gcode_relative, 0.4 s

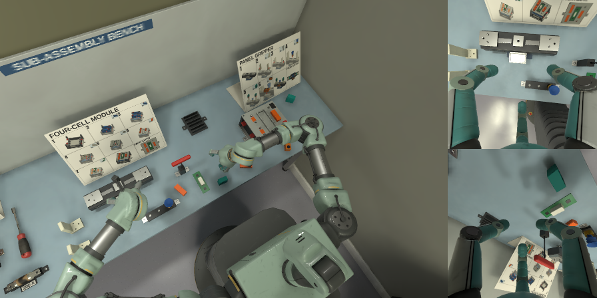R 493 -87 164, 40 10 -91, -22 98 1, 52, tips 0 -34 146, 30 17 147, -29 17 147. L 493 315 236, 39 9 -92, 54 -83 15, 92, tips 0 54 147, 46 -27 147, -46 -27 147. Base. Camera 180 207 1218, 29 -29 -91, -52 -85 10

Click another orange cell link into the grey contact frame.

T1 G91 G1 X-7.7 Y107.2 Z-34.4 A-1.5 B9.8 C3.9 S52.5
T2 G91 G1 X0.1 Y0.4 Z-0.1 A0.0 B0.0 C0.0 S92.6
